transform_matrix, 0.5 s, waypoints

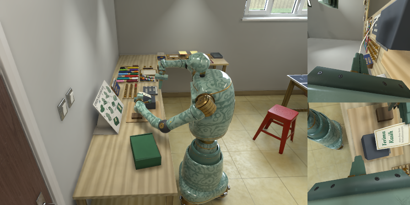R 415 -312 180, 8 35 -93, 97 17 15, 0. L 582 -194 160, 18 -98 -1, 16 4 -99, 0. Base. Camera 284 1337 990, 10 -86 -50, -99 -11 0
right matrix: -0.208 0.975 0.080 0.415 0.921 0.167 0.353 -0.312 0.331 0.147 -0.932 0.180; gripper: 0.000
left matrix: -0.971 0.158 0.178 0.582 -0.174 0.039 -0.984 -0.194 -0.162 -0.987 -0.010 0.160; gripper: 0.000
base: 0.000 0.000 0.000

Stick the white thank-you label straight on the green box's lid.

right matrix: -0.208 0.975 0.079 0.416 0.922 0.168 0.350 -0.309 0.328 0.145 -0.933 0.181
left matrix: -0.971 0.157 0.179 0.582 -0.175 0.036 -0.984 -0.191 -0.161 -0.987 -0.007 0.160
base: -0.006 0.087 0.201
